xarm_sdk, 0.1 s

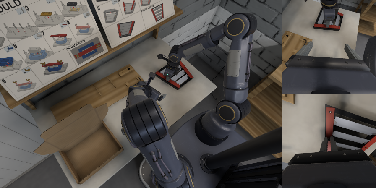R 436 -257 859, 0 0 -100, 27 -96 0, 9. L 399 -74 977, 9 -70 -71, -99 -12 0, 110. Base. Camera 146 322 1755, 32 -36 -88, -70 -71 4
right.set_servo_cartesian([435.8, -257.3, 859.2, 180.0, 0.0, 15.8])
right.set_gripper_position(70)
left.set_servo_cartesian([399.3, -73.7, 977.3, 179.9, -45.0, -82.9])
left.set_gripper_position(850)
base.move(0.0, 0.0, 0.0)

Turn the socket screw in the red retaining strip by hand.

right.set_servo_cartesian([435.9, -257.3, 859.4, 179.6, 0.3, -13.7])
right.set_gripper_position(51)
left.set_servo_cartesian([399.4, -73.8, 977.4, 179.9, -45.0, -82.8])
base.move(0.1, -0.1, 0.0)
